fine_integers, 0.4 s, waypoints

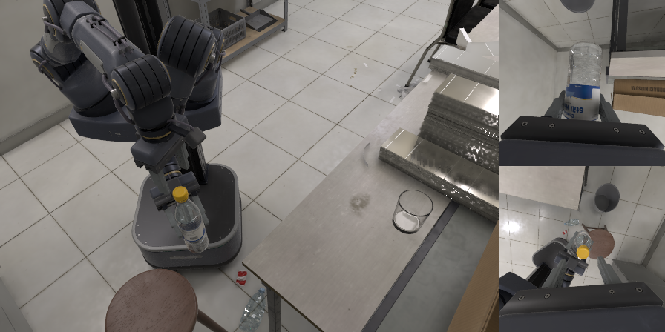R 516 170 290, -1 0 -100, 88 -47 0, 60. L 526 176 114, 83 42 -37, -45 89 0, 56. Camera 982 340 824, -67 -2 -75, 3 100 -6
51628,17049,28953,26953,16136,-105,5985,52612,17558,11383,-4481,19150,3080,5579

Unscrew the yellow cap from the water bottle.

51856,17045,25513,26920,16117,66,4585,52593,17558,11485,-4479,19135,3082,5171
